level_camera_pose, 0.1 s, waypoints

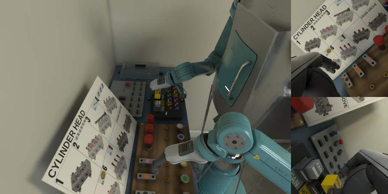R 59 568 709, 3 88 47, -100 -1 8, 13, tips 16 27 124, 15 64 125, 7 45 63. L 90 500 266, 3 100 0, 100 -3 -8, 96, tips 15 12 123, 21 -106 124, 4 -106 125. Base. Camera 647, 0 64 77, 100 0 0
R515642427503588547400499508013t500500500i500500500m500500500 L522625317503600500600497492096t500500500i500500500m500500500 B500500500

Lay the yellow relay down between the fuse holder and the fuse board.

R515644427503588548400499508000t501516496i502486496m500499501 L522625317502600500600498492096 B500499500
